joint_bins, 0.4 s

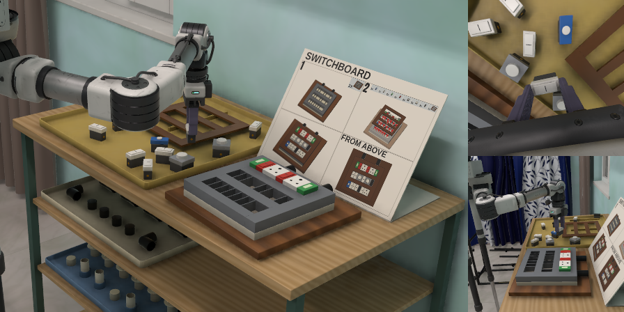R joints 77 87 -84 111 89 -96 71, 672 -168 95, 0 0 -100, 60 80 0, 43. Torso joints 634. Base. Camera -545 -1455 818, 66 62 -41, 70 -71 5

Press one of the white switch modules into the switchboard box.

133 133 140 125 136 119 70 77 128 128 128 128
